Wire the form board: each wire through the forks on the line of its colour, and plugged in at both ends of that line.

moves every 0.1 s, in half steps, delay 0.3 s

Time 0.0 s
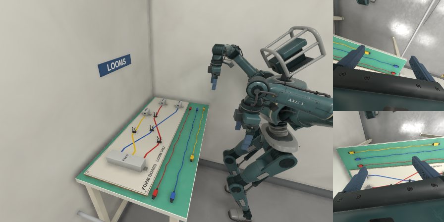C530 R573587483499600500481500402110e618546542 L574602370501600500482500402110e642560340

hold
R500496500 L500496500
R500484500e500484500 L500484500e500484500
R500470500e500468500 L500470500e500468500
R500456500e500458500 L500456500e500456500
R500446500e502454498 L500448500e500452502
R500448500e502454498 L500448500e500452502
R500456500e500456500 L500454500e500456500
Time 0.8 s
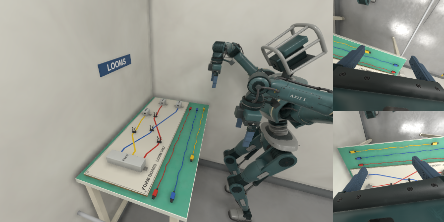C530 R573583483499600500481500402110e618543542 L574597370501600500482500402110e642556341

R500458500e500458500 L500458500e500458500
R500458500e500458500 L500460500e500458500
R500460500e500458500 L500460500e500460500
R500460500e500458500 L500458500e500458500
R500460500e500460500 L500460500e500460500
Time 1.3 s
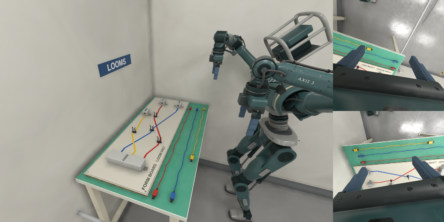C530 R573570483499600500481500402110e618531542 L574584370501600500482500402110e642544341

R500464500e498462502 L500466500e500462498
R500474500e498466504 L500476500e500470496
hold
L500498500
hold
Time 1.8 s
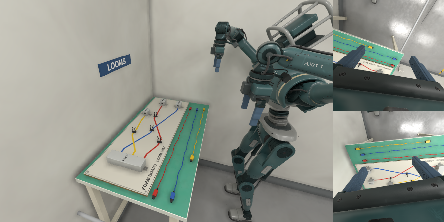C530 R573559483499600500481500402110e618518542 L574573370501600500482501402110e642532341

hold
hold
hold
B502503500
B504507499
B507513498
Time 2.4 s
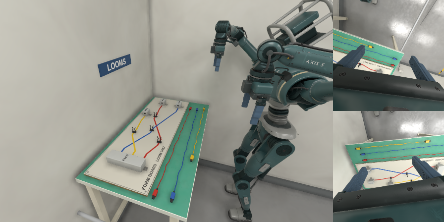C530 R573559483499600500481500402110e618518542 L574573370501600500482501402110e642532340

B510518497
B513522497
B515526496
B517529496
B519532495
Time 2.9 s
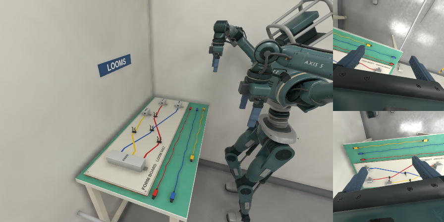C530 R568559478499600500480500402110e613518536 L568573364501600500481500402110e636532334

B520535495
B521537495
B521538495
B522538495
B522537494
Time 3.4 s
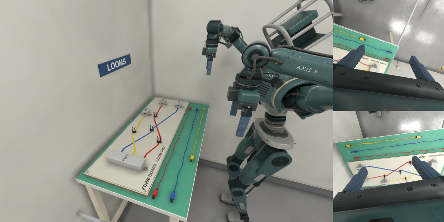C530 R557559466499600500479500402110e604518526 L555573352501600500480500402110e624532323

B521536495
B520535495
B519533495
B517530495
B515526496
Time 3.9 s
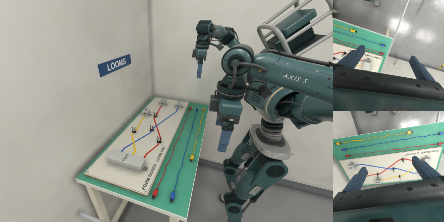C530 R542559451500600500477500403110e590518509 L538573337501600500478500402110e606532307

B513522497
B511518498
B508514498
B505509499
hold
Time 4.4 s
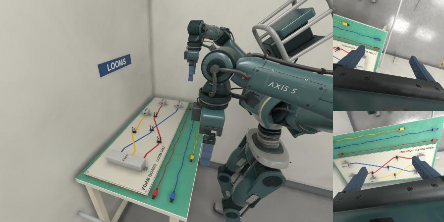C530 R530559440500600501475500403110e578518496 L524573326501600500476501403110e591532293

hold
hold
hold
hold
E499501
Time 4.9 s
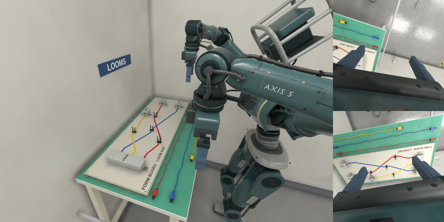C530 R528559438499600500475500403110e576518494 L523573325501600500476500403110e589532291

E487508
E467521
E453529
E458527
hold
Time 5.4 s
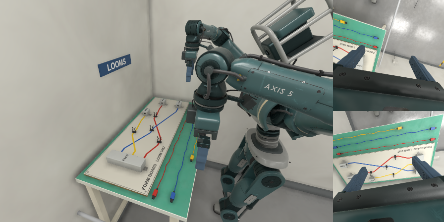C530 R528559438499600500475500403110e576518494 L523573325501600500476500403110e589532291

hold
hold
hold
hold
hold
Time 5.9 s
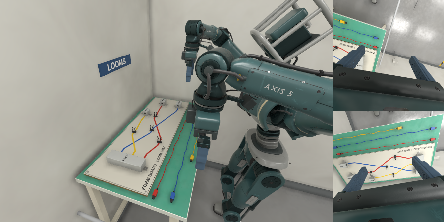C530 R528559438499600500475500403110e576518494 L523573325501600500476500403110e589532291

hold
L499502498
L496510495500496500500
L492526488500488500500e494524489
L489546478498480501500e490544482
L483564474498474501500e487558479
L479578473496470501500e483570478
L478592478496466501500e479584479
L477604486496464501500e474594485
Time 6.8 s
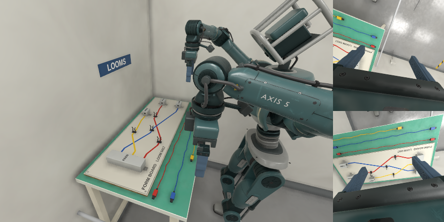C530 R528559438499600500475500403110e576518494 L521580321501600499486500401110e587540288

L475612500497462503500e470602493
L475614514495462506500e474606498
L475610527496464508500e473606507
L475604539497468509500e468602518
L476592552499472509500e470594524
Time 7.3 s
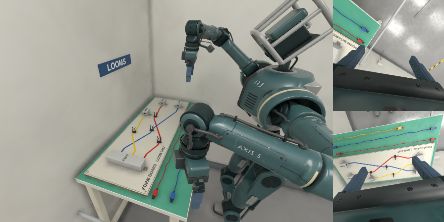C530 R528559438499600500475500403110e576518494 L515607318500600496519497402110e580565285

L480578557499476511500e474584529
L482562556499480511500
L487550550501482510500
L490536541502488508500
L494522529502492506500
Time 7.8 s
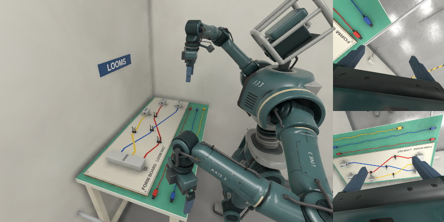C530 R528559438499600500475500403110e576518494 L510630329494600493542497409110e574585290

L496508514
hold
L500500500
hold
hold
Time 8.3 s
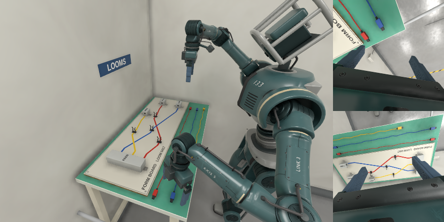C530 R528559438499600500475500403110e576518494 L507638338489599493552500414110e571595295

R517528533503512501495 L508506518500494500495
R531554564505526503489 L516512539498488501489
R538566580505532503500 L520512550497486503500
R537564578503532501494e541512571 L519512548497486503494
R539566576504532501500 L519514546498486501500e484522522
R537564576505532503494 L519514546498486501494e481512519
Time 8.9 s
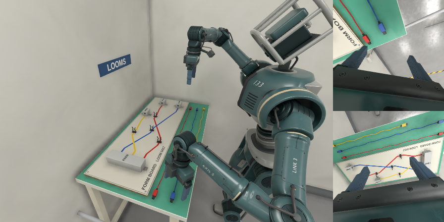C530 R532566447498600503464502407099e579519501 L509640343489599492556500417099e569598296

R537564576505530503500 L519512546499488503500e480506517
R537566578505530503495 L521514548499488503495e479508519
R539564576505530503500 L521514546498486501500e476508522
R539564576505532503494 L519514546498486501494e474508525
R537564576504532501500 L519514546499486503500e475506527
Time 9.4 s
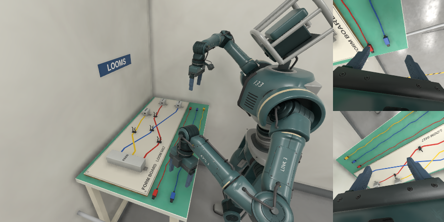C530 R542584467497600507438504421083e590523519 L515643356488599488566499425083e565603302

R537566576504532501494 L519514548499486503494e474506529
R537564576507530502500 L519512548498486501500e472506530
R539564576507530502494e550556545 L519512548498486501494e472508532
R536564575505530503500e553578548 L519514546499488503500e475506533
R537564576505530503495e558582545 L519514548499488503495e475506535
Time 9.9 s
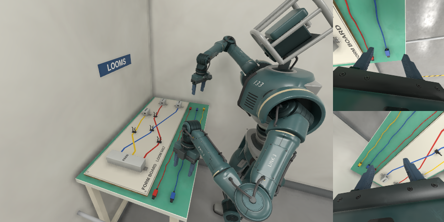C530 R552602488498599512418505443070e603531533 L520647369488598485575499434070e558605309

R537564576505532503500e563578535 L519514548500486500500e474504538
R537564576505532503494e565570526 L521514546500486500494e474504538
R536564575505530503500e567564519 L521514546498486501500e473502540
R537564576507530502494e566556511 L519512548499486503494e472500544
R537564576507532502500 L519512548499486503500e475500546
